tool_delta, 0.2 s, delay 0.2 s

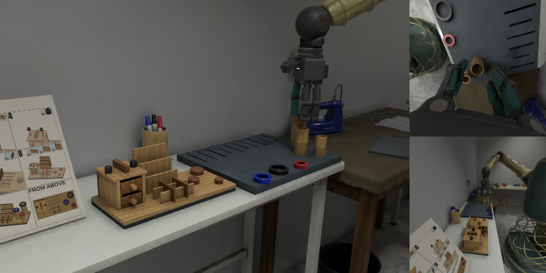R 275 239 1075, 0 100 1, -17 -1 99, 52. Camera 377, 1 28 96, 100 -2 0

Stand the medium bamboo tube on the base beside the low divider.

R503499539499499500500
